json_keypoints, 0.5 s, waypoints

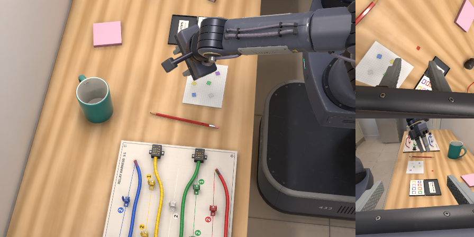R 445 -173 229, -1 95 -30, 100 3 4, 110. L 493 202 106, 35 -33 -87, 48 -74 47, 46. Camera 382 950 1165, 9 -49 -87, -99 -12 -3
{"right": {"points": [446.3, -287.3, 264.8, 379.8, -174.6, 226.0, 509.6, -171.1, 231.2]}, "left": {"points": [450.9, 242.2, 210.9, 509.1, 178.1, 121.5, 477.5, 226.5, 90.3]}}

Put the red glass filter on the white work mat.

{"right": {"points": [446.4, -287.6, 264.7, 379.8, -174.9, 225.9, 509.7, -171.5, 231.2]}, "left": {"points": [492.9, 158.9, 169.7, 535.9, 118.5, 60.1, 528.5, 183.4, 53.0]}}
